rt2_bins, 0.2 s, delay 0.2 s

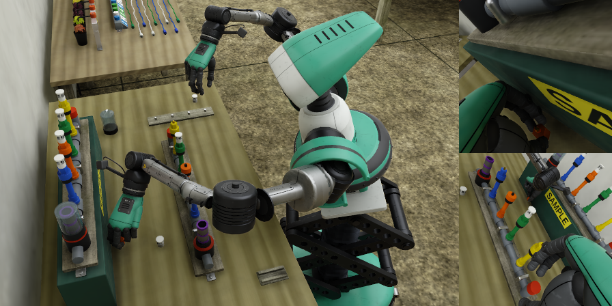R 456 -145 234, -1 5 -100, 49 87 4, 36, tips 15 21 125, 24 72 125, 6 72 125, -10 40 66, -22 39 60. L 638 312 39, 12 7 -99, -16 -98 -9, 12, tips 14 -32 124, 24 -60 126, 6 -59 124, -10 -40 60, -21 -39 54. Base. Camera 285 1020 1001, 6 -74 -67, -100 -7 -1

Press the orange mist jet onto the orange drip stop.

0 128 128 128 128 128 128 157 128 128 128 128 128 128 128 128 128 128 128 128 128 128 128 125 125 159 128 128 123 254 128 128 128 128 128 128 128 128 128 128 127 127 128 127 127 128 128 128
